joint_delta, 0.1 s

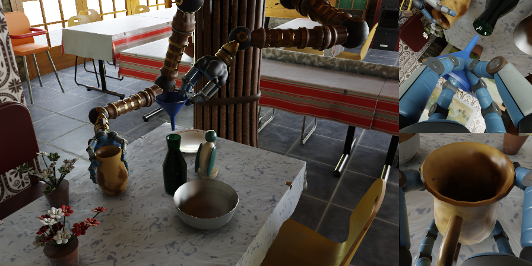R joints -30 -20 81 95 84 -61 59, 490 -637 100, 92 14 -37, -15 -74 -65, 126, tips 0 -64 178, 65 3 178, 2 82 179, -78 -3 179. L joints 9 79 -93 109 -122 48 -151, 531 -345 365, 14 -71 -69, -14 68 -72, 8, tips 0 9 177, 13 -1 179, -1 -19 180, -13 -1 179. Torso joints 421. Camera 1661 -555 816, -87 20 -45, 22 98 0

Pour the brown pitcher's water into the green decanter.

R500500501499503499499485t500526493i449496482m498449491r551506489 L501500500501499500500492t500499499i495498498m500508496r504496498
